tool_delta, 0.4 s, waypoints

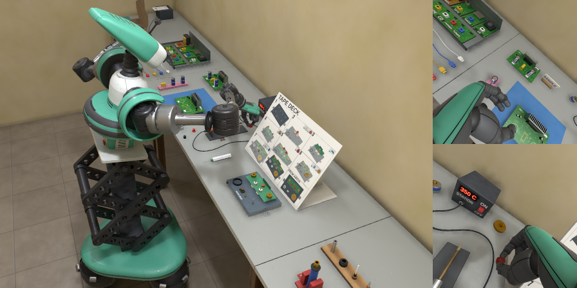R 174 1011 1521, 6 100 1, 95 -6 29, 0, tips 15 35 124, 16 56 125, 6 44 64, -10 41 57, -22 41 52. L -228 897 1925, 59 61 -53, -21 -51 -83, 32, tips 15 -24 124, 24 -70 125, 6 -70 125, -10 -40 66, -21 -39 60. Base. Camera 1096, 1 60 80, 100 -2 0

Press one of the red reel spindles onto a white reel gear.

R501476447501500465499t501510497i501491497m500501498r499502499l500500500 L500500500501499499499t500501500i500500500m500501500r500500499l500500499 B500500500
